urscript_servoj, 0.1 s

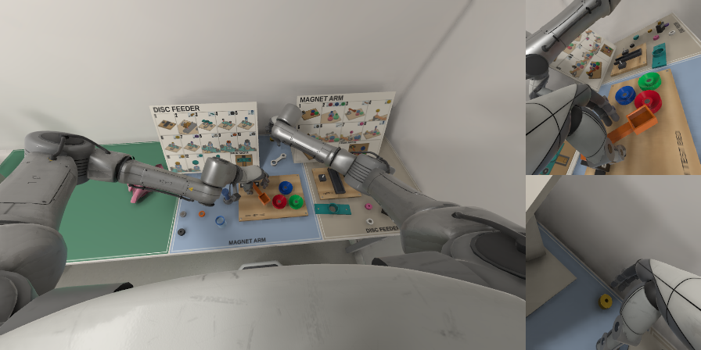R joints 45 25 -51 74 25 -58 44, 768 -123 48, 0 0 -100, 99 17 0, 89, tips 10 -2 134, 25 103 136, 7 104 135, -11 44 71. L joints 62 43 -103 119 13 -37 68, 465 -13 66, -2 -8 -100, -50 86 -6, 41, tips 14 -22 134, 25 -79 136, 7 -80 135, -11 -43 71. Torso joints 808. Base. Head -5 57. Camera 126 -6 693, 54 -5 -84, -9 -100 0
servoj([0.7877, 0.4284, -0.8901, 1.2844, 0.4335, -1.0200, 0.7734]) # right
rq_move(36) # right
set_thumb([0.010, -0.002, 0.134]) # right
set_index([0.025, 0.103, 0.136]) # right
set_middle([0.007, 0.104, 0.135]) # right
set_ring([-0.011, 0.044, 0.071]) # right
servoj([1.0894, 0.7527, -1.8040, 2.0845, 0.2191, -0.6500, 1.1811]) # left
rq_move(153) # left
set_thumb([0.014, -0.022, 0.134]) # left
set_index([0.025, -0.079, 0.136]) # left
set_middle([0.007, -0.080, 0.135]) # left
set_ring([-0.011, -0.043, 0.071]) # left
set_torso([0.808])
set_base([0.000, 0.000, 0.0000])
set_head([-0.0875, 0.9944])

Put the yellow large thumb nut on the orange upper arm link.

servoj([0.7751, 0.4148, -0.8963, 1.2505, 0.4192, -0.9869, 0.7719]) # right
set_thumb([0.010, -0.001, 0.134]) # right
set_index([0.025, 0.104, 0.136]) # right
set_middle([0.007, 0.105, 0.135]) # right
set_ring([-0.011, 0.043, 0.071]) # right
servoj([1.1145, 0.7676, -1.8015, 2.1161, 0.2412, -0.6625, 1.1819]) # left
rq_move(154) # left
